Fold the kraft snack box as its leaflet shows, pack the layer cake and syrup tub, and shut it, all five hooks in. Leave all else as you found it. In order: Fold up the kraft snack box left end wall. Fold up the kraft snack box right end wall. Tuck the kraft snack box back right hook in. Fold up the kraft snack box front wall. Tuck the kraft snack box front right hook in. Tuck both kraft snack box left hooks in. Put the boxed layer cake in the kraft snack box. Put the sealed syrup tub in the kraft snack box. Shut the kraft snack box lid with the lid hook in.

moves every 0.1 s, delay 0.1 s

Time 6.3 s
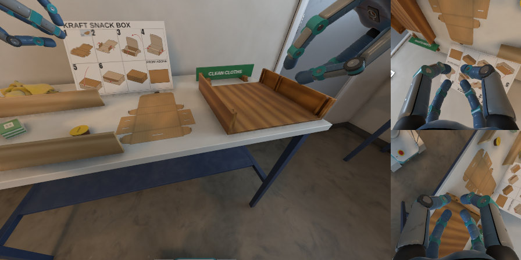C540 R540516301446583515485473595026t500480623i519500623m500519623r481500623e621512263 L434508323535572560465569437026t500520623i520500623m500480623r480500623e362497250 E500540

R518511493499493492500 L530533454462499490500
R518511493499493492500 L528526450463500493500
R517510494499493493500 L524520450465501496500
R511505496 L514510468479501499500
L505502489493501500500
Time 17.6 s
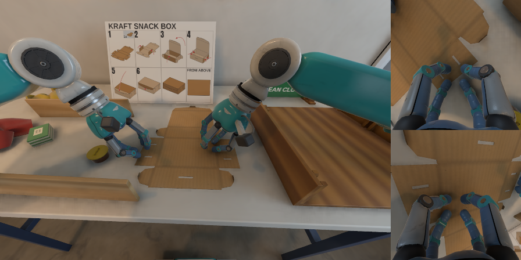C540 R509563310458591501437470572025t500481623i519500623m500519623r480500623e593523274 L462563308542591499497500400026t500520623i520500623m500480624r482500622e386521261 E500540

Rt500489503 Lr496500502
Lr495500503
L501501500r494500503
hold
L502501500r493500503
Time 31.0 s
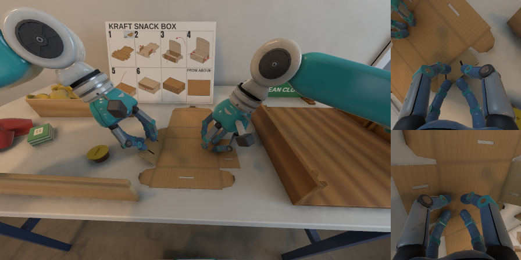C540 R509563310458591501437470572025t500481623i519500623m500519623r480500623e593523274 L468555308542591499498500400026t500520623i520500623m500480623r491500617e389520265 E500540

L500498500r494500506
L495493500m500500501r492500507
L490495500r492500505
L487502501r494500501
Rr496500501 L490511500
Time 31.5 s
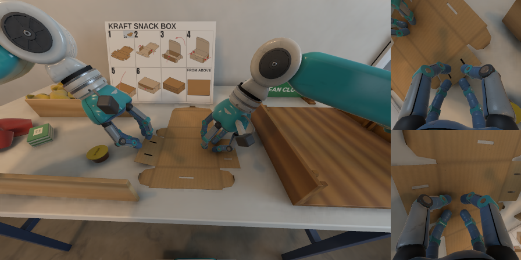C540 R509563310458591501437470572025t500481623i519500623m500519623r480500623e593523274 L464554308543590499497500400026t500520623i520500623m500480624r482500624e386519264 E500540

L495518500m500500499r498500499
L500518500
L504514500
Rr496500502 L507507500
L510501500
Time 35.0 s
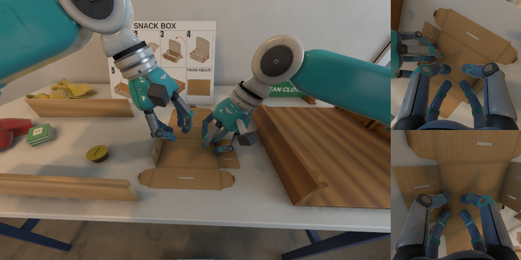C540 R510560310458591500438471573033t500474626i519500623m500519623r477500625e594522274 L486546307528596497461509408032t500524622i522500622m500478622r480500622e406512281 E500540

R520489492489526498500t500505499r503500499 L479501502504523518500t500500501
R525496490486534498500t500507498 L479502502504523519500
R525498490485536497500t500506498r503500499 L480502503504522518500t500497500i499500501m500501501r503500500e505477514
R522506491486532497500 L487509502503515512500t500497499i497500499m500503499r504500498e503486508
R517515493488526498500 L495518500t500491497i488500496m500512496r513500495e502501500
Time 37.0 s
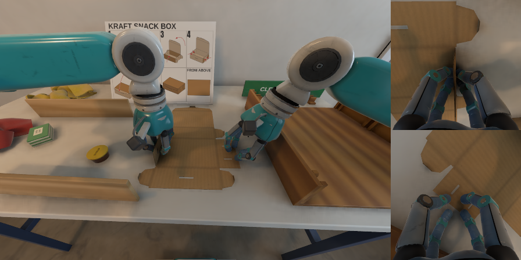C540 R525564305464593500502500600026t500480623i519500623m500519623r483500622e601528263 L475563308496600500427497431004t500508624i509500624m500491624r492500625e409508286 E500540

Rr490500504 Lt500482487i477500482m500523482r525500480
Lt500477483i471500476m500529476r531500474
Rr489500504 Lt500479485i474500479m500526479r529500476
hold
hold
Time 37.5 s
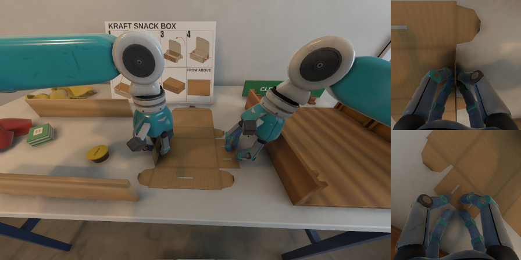C540 R525564305464593500502500600026t500480623i519500623m500519623r482500623e601528263 L475564308495600500427497431000t500506622i507500621m500493621r494500622e409508285 E500540

Rr488500504
hold
Rr487500504 L499503499
L499505499
Rr487500504
Rr487500504
Rr486500504
hold
R500502499
R497501499r486500504
R493500498r486500504
R491500498r487500504
R490502498
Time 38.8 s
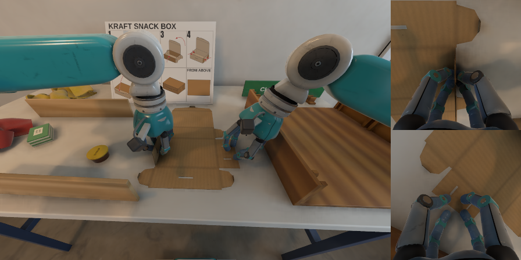C540 R523563304464593500502500600026t500480623i519500623m500519623r477500624e599528264 L475564308495600500427497431000t500506622i507500621m500493621r494500622e409508286 E500540

R492503499r492500503 Li474501480r528501478
R494503500r493500503
R496501500r494500503
R497498499r495500503
R498495499r497500502
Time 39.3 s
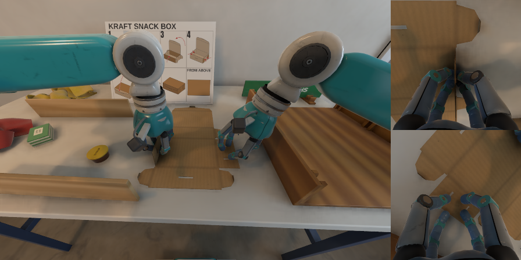C540 R521562304465594500502500600026t500480623i519500623m500519623r474500625e597528265 L475564309495600500427497431000t500506622i507500621m500493621r494500622e409508286 E500540

R499492499r500500501
R499491500500500500500r504500499
R499492501r507500497
R498493501r507500497
R497493500
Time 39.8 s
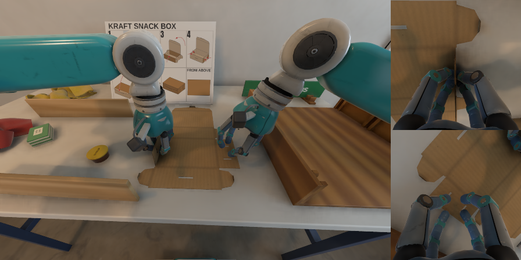C540 R520559304465593500502501600026t500480623i519500623m500519623r476500625e597527267 L475564308495600500427497431000t500506622i507500621m500493621r494500622e409508285 E500540

R497493500
R497494500
hold
hold
R500499500
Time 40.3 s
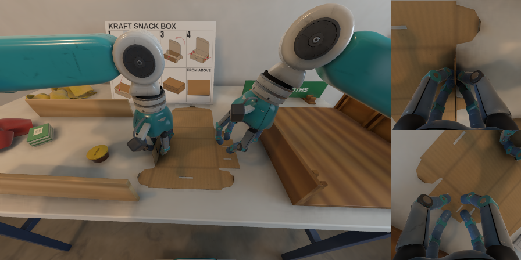C540 R519557304464593500502500600026t500480623i519500623m500519623r480500624e596527268 L475564308495600500427497431000t500506622i507500621m500493621r494500622e409508285 E500540

Lt500479485i474501480m499526480r528501478
Li474501480m499526480r528501478
Li474501480m499526480r528501478
Li474501480m499526480r528501478
Li474501480m499526480r527501478
Li474501480m499526480r527501478
Li474501480m499526480r527501479
Li474501480m499526480r527501479
Li474502480m499526480r527502479
R502501500500500502500 Li474502480m499526480r527502479
R509503500500500505500 Li474502480m499526480r527502479
R514506500500501506500 Li474502480m499526480r527502479
R513510501500501504500 Li474502480m499526480r527502479
R508512500 Li474502480m499526480r527502479
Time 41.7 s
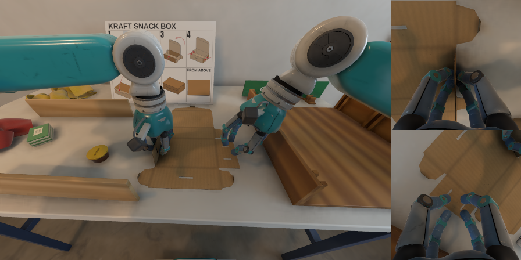C540 R523560304458591500502501600026t500480623i519500623m500519623r480500624e601528262 L475564308495600500427497431000t500506622i507500621m500493621r494500622e409508286 E500540

R503511500 Li474502480m499526480r527502479
R501508500 Li474502480m499526480r527502479
R500505500 Li474502480m499526480r527502479
R498503500 Lt500479484i474502480m499526480r527502479
R496502500 Li474502480m499526480r527502479
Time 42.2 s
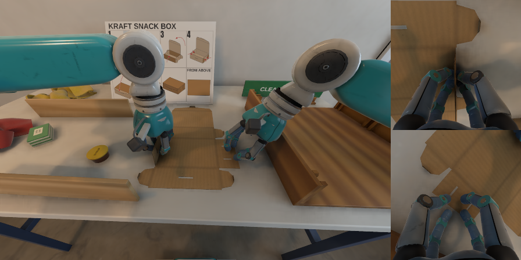C540 R524564304458591500502501600026t500480623i519500623m500519623r482500622e602529261 L475564308495600500427497431000t500506622i507500621m500493621r494500622e409508286 E500540

R495501500 Li474502480m499526480r527502479
R495501500r497500501 Li474502480m499526480r527502479
R495501500r496500502 Li474502480m499526480r527502479
R495501500r496500502 Li474502480m499526480r527502479
R495501500 Li474502480m499526480r527502479
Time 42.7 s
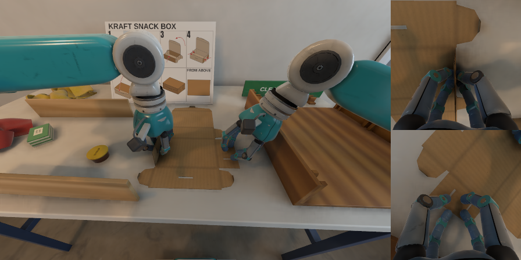C540 R522564305458591500503501600026t500480623i519500623m500519623r481500622e600529262 L475564309495600500427497431000t500506622i507500621m500493621r494500622e409508286 E500540

R494501500r497500502 Li474502480m499526480r527502479
Li474502480m499526480r527502479
Li474502480m499526480r527502479
Li474502480m499526480r527502479
Rr500500502 Li474502480m499526480r527502479
Li474502480m499526480r527502479
R495502499r501500502 Li474502480m499526480r527502479
R494502499 Li474502480m499526480r527502479
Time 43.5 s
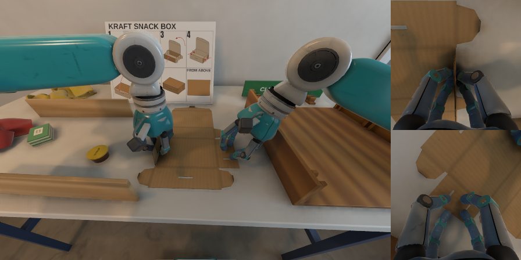C540 R522563305459591501503501600026t500480623i519500623m500519623r478500623e599529262 L475564309495600500427497431000t500506622i507500621m500494621r494500622e409508286 E500540

R493502500 Li474502480m499526480r527502479
Rr502500501 Li474502480m499526480r527502479
Rr503500501 Li475502480m499526480r527502479
Rr504500500 Lt499479484i475502480m499525480r527503479
Rr505500500 Lt499479484i475502480m499525480r527503479
R494502499 Lt499479484i475503480m499525480r527503479
R494501499r506500500 Lt499479484i475503480m499525480r527503479
R493500499 Lt499479484i475503480m498525480r527503480
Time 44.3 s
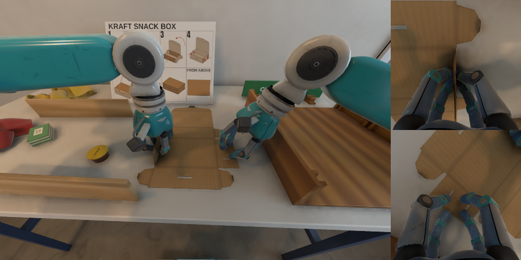C540 R521563305460591501503501600026t500480623i519500623m500519623r477500624e599529263 L475564309495600500427497431000t500506622i507500621m500494621r494500622e409508286 E500540

R493499499r508500499 Lt499479484i475503480m498525480r527503480
R494499499r509500498 Lt499479484i475503480m498525480r527503480
Rr511500497 Lt499479484i475503480m498525480r526503480
R495500499r512500496 Lt499479484i475503480m498525480r526503480
Rr513500495 Lt499479484i475503480m498525480r526503480
Rr514500495 Lt499479484i475503480m498525480r526503480
R495499499r515500494 Lt499479484i475503480m498525480r526503480
R495497499r516500494 Lt499479484i475503480m498525480r526503480
R496495500r517500493 Lt499479484i475503480m498525480r526503480
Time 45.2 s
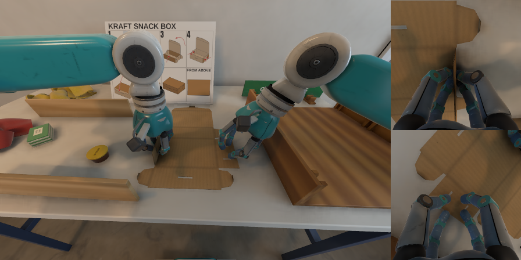C540 R521562304459591500503501600026t500480623i519500623m500519623r475500625e599529263 L475564308495600500427496431000t500506622i507500621m500494621r494500622e409508285 E500540

R496493500r517500492 Lt499479484i475503480m498525480r526503480
R496493500r518500492 Lt499479484i475503480m498525480r526503480
R495493499r518500492 Lt499479484i475503480m498525480r526503480
R494493499 Lt499479484i475503480m498525480r526503480
R494493500r517500493 Lt499479484i475503480m498525480r526503480
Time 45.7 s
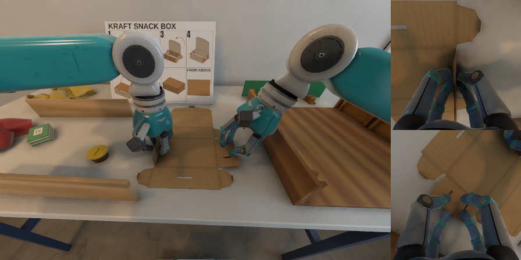C540 R521559304459591500503501600026t500480623i519500623m500519623r479500623e599528264 L475564309495600500427496431000t500506622i507500621m500494621r494500622e409508285 E500540

R493493500500499502500 Li475503480m498525480r526503480
R492494500 Li475503480m498525480r526503480
R493496499r508500498 Li475503480m498525480r526503480
Rr502500501 Li475503480m498525480r526503480
Rr500500502 Li475503480m498525480r526503480
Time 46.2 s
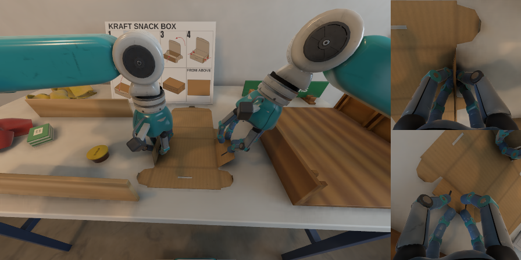C540 R519556305458591500502501600026t500480623i519500623m500519623r491500618e598528265 L475564309495600500427496431000t500506622i507500621m500494621r494500622e409508286 E500540

Rr498500503 Li475503480m498525480r526503480
Rt500501500r496500504 Li475503480m498525480r526503480
R499499500r494500505 Li475503480m498525480r526503480
R502495499r492500505 Lt499478483i475503480m498525480r526503480
R506493499r491500504 Lt499478483i475503480m498525480r526503480
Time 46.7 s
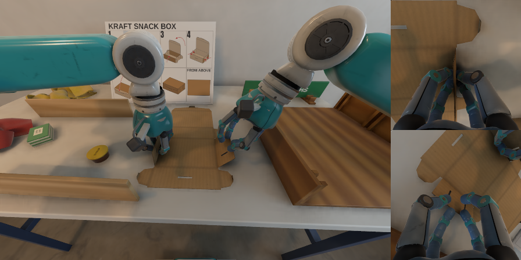C540 R520555304458591500502501600026t500481623i519500623m500519623r486500622e599527265 L475564308495600500427496431000t500505622i507500621m500494621r494500622e409508285 E500540

R511498500 Lt499478483i475503480m498525480r526503480
R511506500r496500500 Lt499478483i475503480m498525480r526503480
R506514500t500499500 Lt499478483i475503480m498525480r526503480
R502517500 Lt499478483i475503480m498525480r526503480
R499515500 Lt499478484i475503481m498525481r526503481
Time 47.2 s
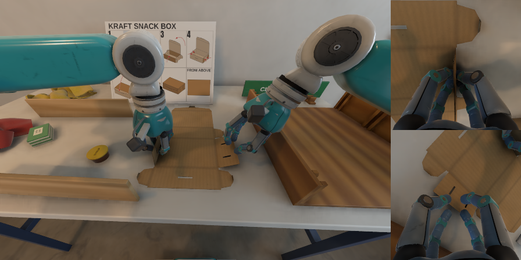C540 R524560304458591500502501600026t500480623i519500623m500519623r480500623e602528262 L475564308495600500427496431000t500505622i507500621m500494621r494500622e409508285 E500540

R496510500 Li475503481m498525481r526503481
R492503500 Lt499478483i475503480m498525480r526503480
R491498500 Lt499478483i475503480m498525480r526503480
R493494500r501500500 Lt499478483i475503480m498525480r526503480
R495491500 Li475503481m498525481r526503481
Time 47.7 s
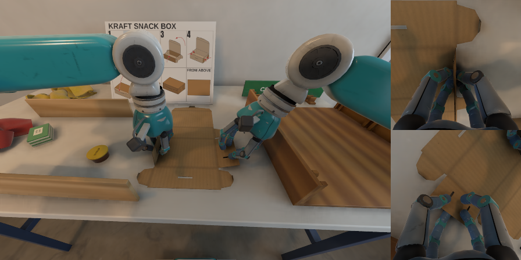C540 R520561304458591500502501600026t500480623i519500623m500519623r479500624e599529263 L475564308495600500427496431000t500505622i507500621m500494621r494500622e409508285 E500540

R496488500 Li475503481m498525481r526503481
R494486500t500496500i504500500m500504500r497500500 Li475503481m498525481r526503481
R488486501500500502500 Lt499478483i475503481m498525481r526503481
R482487501500500504500t500495500i506500500m500506500r494500500 Lt499478483i475503481m498525481r526503481
R480491501500500505500t500495500i506500500m500506500r494500500 Lt499478483i475503481m498525481r526503481
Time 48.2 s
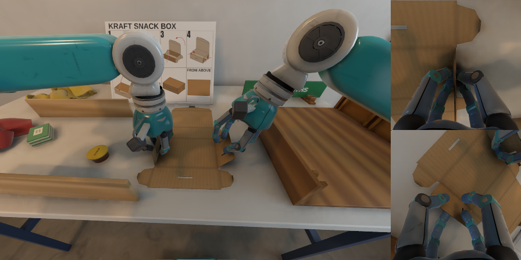C540 R515555304455589500502501600034t500476623i523500623m500523623r476500624e595528266 L475564308495600500427496431000t500505622i507500621m500494621r494500622e409508285 E500540

R479494500500500505500t500495500i506500500m500506500r494500500 Lt499478483i475503481m498525481r526504481
R480497500500500504500t500495500i506500500m500506500r493500499 Lt499478483i475503481m498525481r526504481
R483499500500500503500r494500499 Lt499478483i475503481m498525481r526504481
R491500501r495500499 Lt499478483i475503481m498525481r526504481
Lt499478483i475503481m498525481r526504481
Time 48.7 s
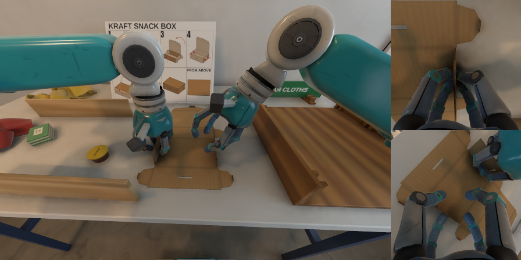C540 R506554305450586500502501600047t500470623i530500623m500530623r468500623e590530267 L475564308495600500427497431000t500505622i507500621m500494621r494500622e409508285 E500540

Rr499500500 Lt499478483i475503481m498525481r526504481
Rr502500501 Lt499478483i475504481m498525481r526504481
Lt499478483i475504481m498525481r526504481
R499500500500500501500r503500501 Lt499478483i475504481m498525481r526504481
R495501500500500502500 Lt499478483i475504481m498525481r526504481
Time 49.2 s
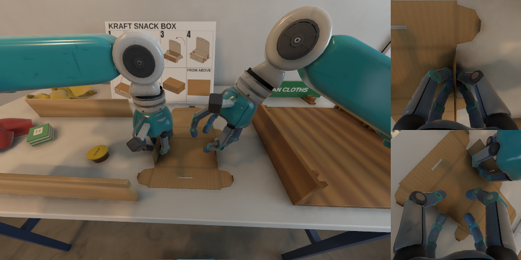C540 R506554305449586500502501600048t500470623i530500623m500530623r468500623e590530267 L475564308495600500427496431000t500505622i507500621m500494621r494500622e409508285 E500540

R491502500500500502500r502500500 Lt499478483i475504481m498525481r526504481
R487505500 Lt499478483i475504481m498525481r526504481
R485508500501500501500r502500499 Lt499478483i475504481m498524481r526504481
R487510500 Lt499478483i475504481m498524481r526504481
R491510500 Lt499478483i475504481m498524481r526504481
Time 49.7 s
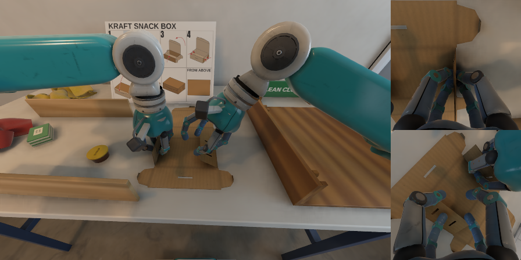C540 R499558305447585501502500600048t500470623i530500623m500530623r470500623e585532267 L475564308495600500427496431000t500505622i507500621m500494621r494500622e409508285 E500540

R496505500r499500500 Lt499478483i475504481m498524481r526504481
R499498500t500502500i498500500m500498500r501500500 Lt499478483i475504481m498524481r526504481
R499485500500500498500t500506498i493500498m500493498r506500498 Lt499478483i475504481m498524481r525504481
R499474500501497495500t500510496i486500495m500486495r513500496 Lt499478483i475504481m498524481r525504481
R499470498506486489500t500517493i477500490m500477490r523500491 Lt499478483i475504481m498524481r525504481
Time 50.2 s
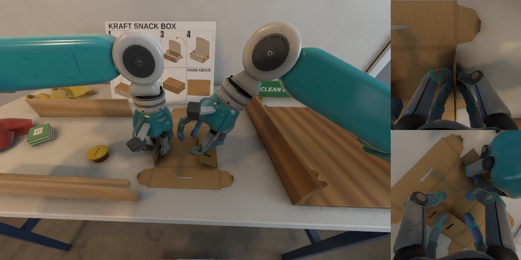C540 R498554305450587500500500600037t500475622i525500622m500525622r475500621e583529270 L475564308495600500427496431000t500505622i507500621m500494621r494500622e409508285 E500540

R505471500512475486500i480500492m500480492r520500492 Lt499478483i475504481m498524481r525504481
R521480515513474493500t500498503i503500504m500503504r497500504 Lt499478483i475504481m498524481r525504481
R536490530510477501500t500495506i509500507m500509507r491500507 Lt499478483i475504481m498524482r525504482
R541493537509478505500t500496503i505500504m500505504r495500504 Lt499478483i475504481m498524482r525504482
R538494540509478506500t500504499i494500498m500494498r506500498 Lt499478482i475504481m497524481r525504481
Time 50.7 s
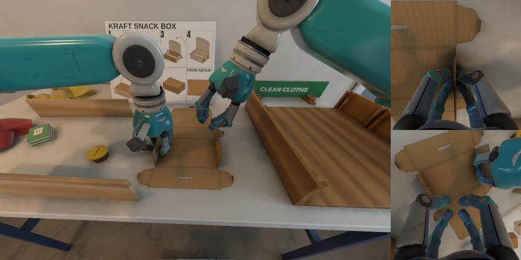C540 R511545315457590500457480588024t500481623i518500622m500518622r482500622e592517279 L475564308495600500427496431000t500505622i507500621m500494621r494500622e409508285 E500540

R531496544511475507500t500502498i496500498m500496498r504500498 Lt499478482i475504481m497524481r525504481
R524497549512471508500t500496501i505500501m500505501r496500501 Lt499478483i475504481m497524482r525504482
R518498552513470508500t500492502i511500503m500511503r489500503 Lt499478483i475504481m497524482r525504482
R513498548513472507500i511500503m500511503r489500503 Lt499478483i475504481m497524481r525504481
R507499527508483504500t500496501 Lt499478483i475504481m497524482r525504482
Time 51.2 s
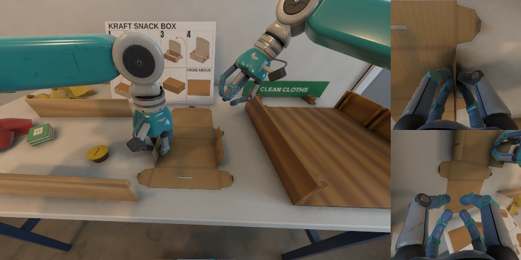C540 R523543341447584493426457551031t500477623i521500622m500521622r479500622e592507286 L475564308495600500427496431000t500505622i507500621m500494621r494500622e409508285 E500540

Lt499478483i475504481m497524482r525504482
R500500500 Lt499478483i475504481m497524482r525504482
Lt499478483i475504481m497524482r525504482
R499500503500499500500 L501504499500498500500t499478483i476504481m497524482r525504482
R497500513500493500500 L505502498500492500500t499478483i476504481m497524482r525504482
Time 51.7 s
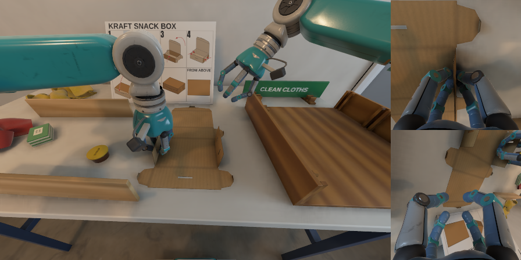C540 R523544344446584492423455545036t500476623i525500623m500524623r476500623e590506287 L475564308495600500428497431000t500505622i507500621m500494621r494500622e409508285 E500540

R495500520501489499500 L509500498501489500500t499478483i476504481m497524482r525504482
R496499514501492499500 L507498497507492500500t499478483i476504481m497524481r525504481
L503495495515497501500t499478483i476504481m497524481r525504481
L501491492523499502500t499478483i476504481m497524481r526504481
R500499498 L501488490529500503500t499478483i476504481m497524481r526504481
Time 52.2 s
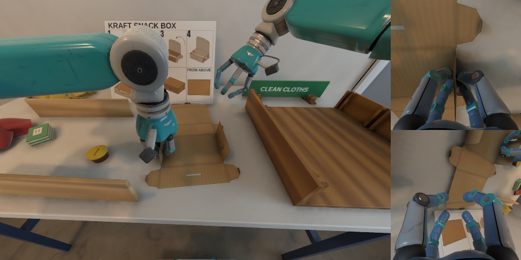C540 R522544349448584487419455536036t500476623i525500623m500525623r475500623e582501292 L477562307493598521436511424000t500505622i507500621m500494621r494500623e410510285 E500540

L501489489532500503500t499478483i476504481m497524481r526504481
R498501499 L502490489531500502500t499478483i476504481m497524481r526504480
R493509497 L502492490526500502500t499478483i476504481m497524481r527504479
R488518496 L501494492520500501500t499478483i476504481m497524481r527504479
R485523496 L500496495511500501500t499478483i476504481m497524481r526504480e507501501
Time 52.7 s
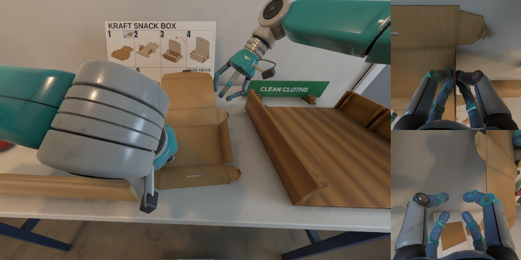C540 R519548349448584487419455537036t500476623i525500623m500525623r475500623e580503291 L478558303489575565435544438000t500505622i507500621m500493621r494500623e414513284 E500540

R484524496 L500498497505500501500t499478483i476504481m497524481r526504480
R485524496 Lt499478483i476504481m497524481r526504480
R487521495 L500499500499500500500t499478483i476504481m497524481r526504480
R492511496 L500500502494499500500t499478483i476504481m497524481r526504480
L500501505488498501500t499478483i476504481m497524481r526504480
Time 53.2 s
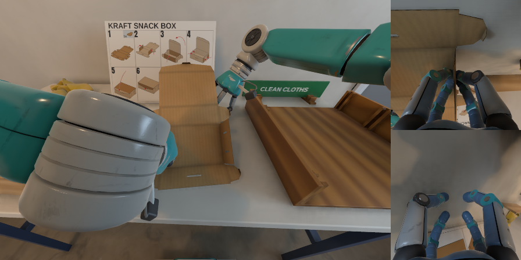C540 R512560347448584487419455536036t500476623i525500623m500525623r475500623e573507290 L478557303488575565435544438000t500505622i507500621m500494621r494500623e414512284 E500540

L500504508480497502500t499478483i476504481m497524481r526504480
L500506510473497503500t499478483i476504481m497524481r526504480
R500499500 L500507510470497503500t499478483i476504481m497524481r526504480
L501508509470498503500t499478483i476504482m497524482r526504481
L501509507473499503500t499478483i476504482m497524482r526504481
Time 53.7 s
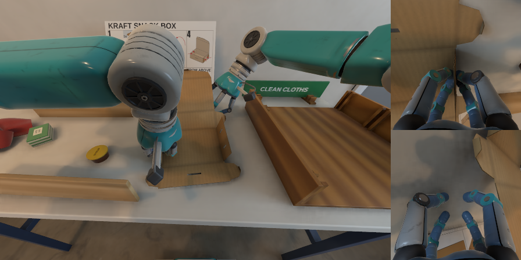C540 R512560347448584488419455537036t500476623i525500623m500525623r475500623e573507290 L478562307482596522437506422000t500505622i507500621m500494621r494500623e416510286 E500540

L501508505477500503500t499478483i476504482m497524482r526505481
L500507502485500502500t499478483i476504482m497524482r526504480
L500505500493500500500t499478483i476504482m497524482r527505480
L499505499t499478483i476504482m497523482r526505480
L499505499499500500500t499478483i476505482m497523483r526505480
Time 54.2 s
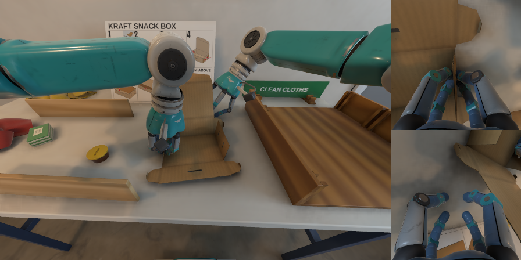C540 R512560347448584488419455536036t500476623i525500623m500525623r475500623e573507290 L478564308480598498438486423000t500506622i506500621m500494621r494500623e420510287 E500540

Lt499478483i476505482m497523483r526505480
Lt499478483i476505482m497523483r526505480
R499499497498502499500 Lt499478483i477505483m497523483r526505480
R499499488493509498500 Lt499478483i477505483m497523483r526505480
R499500479488517497500i501500501 Lt499478483i477505483m497523483r526505480
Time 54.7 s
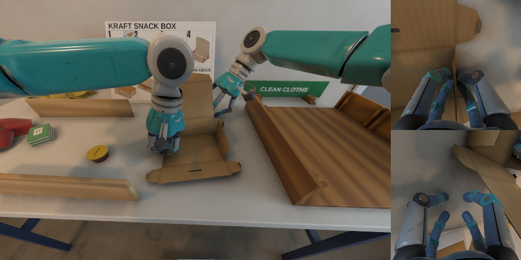C540 R512560345448584487420457543036t500476623i524500623m500525623r475500623e575508289 L478564308481598498438486423000t500506622i506500621m500494621r494500623e420510287 E500540

R502501474486521496500 Lt499478483i477505483m497523483r526505480
R506501475487521496500 Lt499478483i477505483m497523483r526505480
R506501480487520496500 Lt499478483i477505483m496523483r526505480
R505501485487520497500 Lt499478483i477505483m496523483r526505480
R504501488488520497500i500500499 Lt499478483i477505483m496522484r526505480
